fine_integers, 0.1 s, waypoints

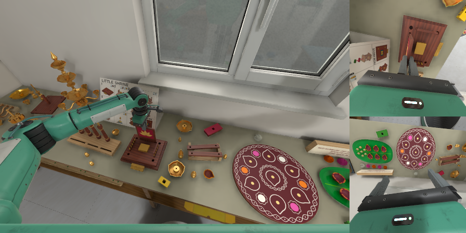R 393 -588 517, 0 0 -100, 0 100 0, 110. L 622 163 166, 0 2 -100, -97 25 1, 6. Base. Head 0 47. Camera 135 -2 773, 68 0 -73, 0 -100 0
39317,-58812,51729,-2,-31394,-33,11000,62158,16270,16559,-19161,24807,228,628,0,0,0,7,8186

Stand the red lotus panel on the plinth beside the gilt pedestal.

39317,-58841,51711,-2,-31405,-17,11000,62136,16154,14650,-19042,24889,174,6,-1,-42,-1,-10,8186
